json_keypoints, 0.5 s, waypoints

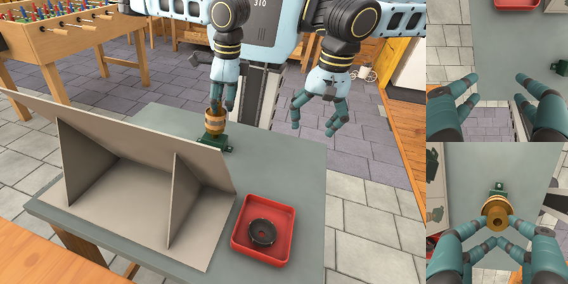R 400 61 141, -1 0 -100, -97 -25 1, 25, tips 18 -20 130, 19 22 131, -19 6 126, -19 -6 126. L 385 284 153, 0 0 -100, 10 -100 0, 56, tips 19 36 131, 19 -37 131, -19 -36 131, -19 37 131. Base. Camera 900 278 458, -70 -34 -63, -46 89 3
{"right": {"points": [400.8, 61.8, 260.5, 421.8, 67.2, 140.3, 377.8, 55.7, 140.8], "thumb": [18.0, -20.1, 130.5], "index": [18.6, 21.6, 131.1], "middle": [-18.6, 5.9, 126.1], "ring": [-18.6, -6.4, 126.2]}, "left": {"points": [384.1, 283.6, 272.6, 388.3, 245.5, 152.6, 380.9, 321.6, 152.5], "thumb": [18.7, 36.1, 131.4], "index": [18.6, -36.6, 130.9], "middle": [-18.6, -36.3, 131.0], "ring": [-18.6, 36.8, 131.0]}, "base": [0.0, 0.0, 0.000]}

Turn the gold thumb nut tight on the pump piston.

{"right": {"points": [422.9, 51.7, 260.4, 428.9, 37.5, 140.4, 414.5, 64.3, 140.4], "thumb": [18.9, -8.2, 126.5], "index": [16.6, -0.5, 122.0], "middle": [-18.6, 2.1, 124.4], "ring": [-18.6, -2.3, 124.2]}, "left": {"points": [384.2, 283.4, 272.6, 388.5, 245.3, 152.6, 381.0, 321.7, 152.6], "index": [18.6, -37.5, 130.9], "middle": [-18.6, -37.2, 131.0], "ring": [-18.6, 37.4, 131.0]}, "base": [0.0, -0.1, 0.000]}
